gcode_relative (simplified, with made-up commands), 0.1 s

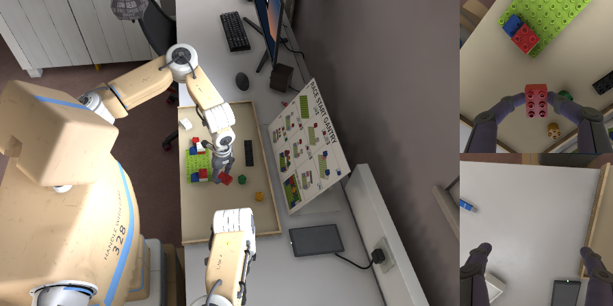R 390 -124 153, 0 0 -100, 0 100 0, 126, tips 0 -74 146, 0 74 147. L 386 243 89, 0 0 -100, 68 73 0, 25, tips 0 21 145, 0 -20 145. Base. Camera 333 -420 1110, 7 59 -80, 99 -12 -1

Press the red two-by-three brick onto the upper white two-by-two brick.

T2 G91 G1 X-6.2 Y16.6 Z2.1 A0.1 B0.1 C-3.8 S10.0
